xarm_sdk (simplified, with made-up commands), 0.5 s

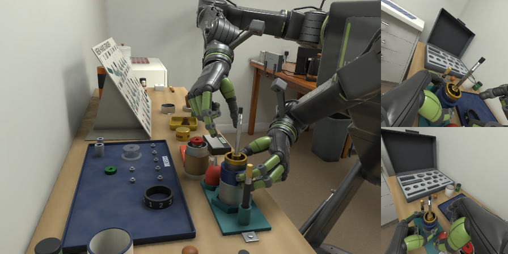R 511 -32 147, -10 46 -88, 96 27 3, 40, tips 15 9 124, 15 84 125, 6 43 74, -10 40 66, -22 39 59. L 519 25 75, 90 -23 -37, -24 -97 1, 47, tips 15 -16 124, 24 -78 125, 6 -79 125, -10 -43 56, -22 -42 50. Base. Camera 859 405 350, -49 -80 -35, -86 51 3
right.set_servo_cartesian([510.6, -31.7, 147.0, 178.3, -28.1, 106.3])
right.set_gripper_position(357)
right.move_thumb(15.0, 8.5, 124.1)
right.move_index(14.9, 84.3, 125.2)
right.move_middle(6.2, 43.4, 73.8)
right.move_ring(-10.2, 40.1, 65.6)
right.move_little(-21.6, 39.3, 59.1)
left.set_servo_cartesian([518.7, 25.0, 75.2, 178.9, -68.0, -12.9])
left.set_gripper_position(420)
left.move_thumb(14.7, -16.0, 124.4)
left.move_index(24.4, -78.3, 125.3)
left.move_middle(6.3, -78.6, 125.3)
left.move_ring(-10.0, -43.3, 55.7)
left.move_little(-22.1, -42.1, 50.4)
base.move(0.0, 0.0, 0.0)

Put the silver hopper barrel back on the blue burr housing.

right.set_servo_cartesian([515.6, -85.0, 137.5, 176.5, -11.1, 134.8])
right.move_thumb(15.0, 8.6, 124.1)
right.move_index(15.0, 84.9, 125.2)
right.move_middle(6.2, 43.4, 73.9)
right.move_ring(-10.3, 40.0, 65.6)
right.move_little(-21.0, 39.6, 58.3)
left.set_servo_cartesian([519.1, 24.7, 74.9, 179.1, -68.1, -13.1])
left.set_gripper_position(289)
left.move_thumb(16.5, -48.0, 116.4)
left.move_index(22.7, -61.8, 122.3)
left.move_middle(6.3, -63.5, 121.9)
left.move_ring(-10.3, -42.8, 55.3)
left.move_little(-21.6, -41.6, 50.8)
